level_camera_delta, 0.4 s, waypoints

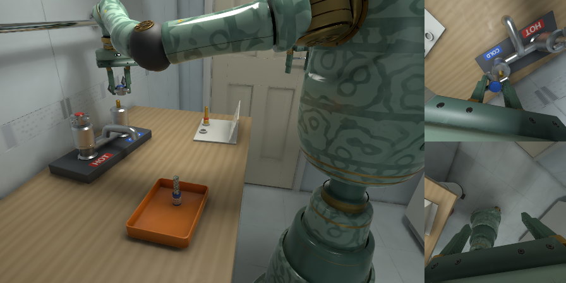R 361 205 1094, 0 100 0, 81 0 58, 110. L -273 229 784, 1 100 0, -89 0 -45, 33. Base. Camera 409, 2 45 89, 100 -3 0

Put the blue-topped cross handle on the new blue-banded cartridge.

R500500500 L490506489499503501490 B500500500
